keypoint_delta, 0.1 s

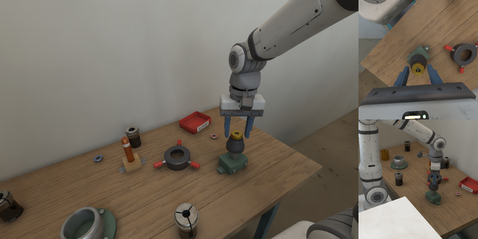R 155 325 411, 0 100 -1, -99 0 13, 49. Base. Camera 468, -4 54 84, 100 7 0

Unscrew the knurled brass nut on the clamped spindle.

R500500500460499505540499495 B500500500
